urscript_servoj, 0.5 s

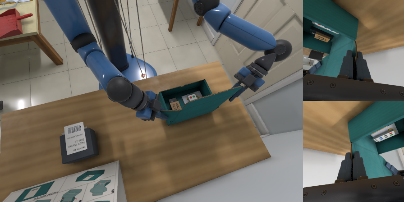R joints -3 13 101 29 -79 -38, 611 -80 138, 50 50 -71, -71 71 0, 7. L joints 14 41 55 45 -94 -85, 688 203 138, 18 -68 -71, 97 25 0, 10. Torso joints 684. Base. Camera 697 -230 699, -27 23 -93, 53 85 6
servoj([-0.0552, 0.2186, 1.7661, 0.5067, -1.3730, -0.6712]) # right
rq_move(235) # right
servoj([0.2407, 0.7145, 0.9680, 0.7834, -1.6386, -1.4840]) # left
rq_move(227) # left
set_torso([0.684])
set_base([0.000, 0.000, 0.0000])

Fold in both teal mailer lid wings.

servoj([-0.0624, 0.1945, 1.7985, 0.4944, -1.3680, -0.6578]) # right
rq_move(243) # right
servoj([0.2475, 0.6928, 1.0092, 0.7843, -1.6558, -1.4729]) # left
rq_move(255) # left
set_base([0.000, 0.000, -0.0001])
